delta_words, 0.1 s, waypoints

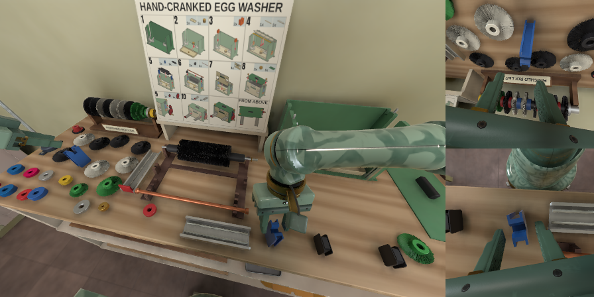R 125 384 122, 2 96 -28, -100 0 -9, 44. L -547 320 354, 33 77 55, -86 0 51, 45. Base. Head 11 45. Camera 455, 0 71 71, 100 0 0

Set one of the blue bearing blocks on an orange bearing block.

R up 1 away 1 close 44 L away 1 cw 1 B500501500 E499500
